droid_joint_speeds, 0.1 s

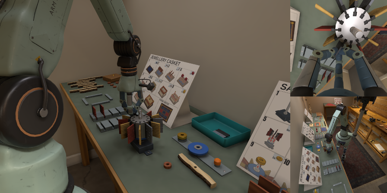R joints 18 20 117 4 36 -145, 394 -130 123, 0 0 -100, -56 83 0, 0, tips 0 -10 146, 6 4 145, -5 4 146. Torso joints 274. Base. Camera -334 -258 455, 93 9 -34, 9 -100 -3

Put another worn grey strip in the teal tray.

[0.01, -0.27, -0.09, -0.03, 0.36, 0.02, 0.88, 0.000, 0.000, 0.000, 0.000, 0.000, 0.000, 0.000, 0.000, 0.000, 0.000, 0.000, 0.000, 0.00]
